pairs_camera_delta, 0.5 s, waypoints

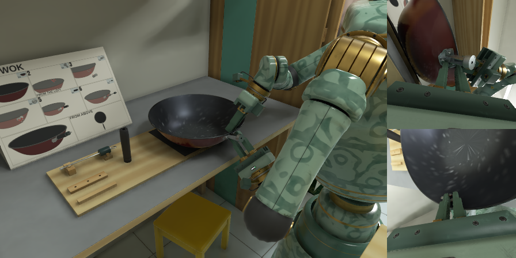R 114 -3 882, -54 79 30, 44 -4 90, 8. L 130 25 881, -53 -81 27, 64 -58 -50, 16. Base. Camera 537, 1 -87 -50

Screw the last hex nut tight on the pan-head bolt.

R: position x=+0 y=+0 z=+0 rotation rx=-0.1 ry=-0.1 rz=-0.1 grip=-3 | L: position x=+0 y=+0 z=-2 rotation rx=+16.3 ry=+24.7 rz=-8.5 grip=-4 | base forward=+0 left=+0 turn_left=+0.0
